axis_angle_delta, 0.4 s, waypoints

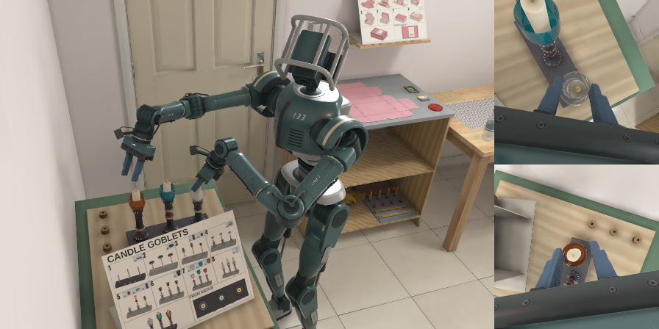R 684 -100 1162, 45 14 -88, 31 -95 0, 40. L 463 -48 1077, 32 -40 -86, -77 -63 1, 40. Base. Camera 1085 1216 2115, -45 -69 -56, -85 53 3

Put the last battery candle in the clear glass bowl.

right position: -0.8 -1.1 1.5; rotation: -0.85 -0.52 0.00 0.5; gripper: 8.0
left position: 0.0 0.1 2.1
base: 0.0 0.0 0.0
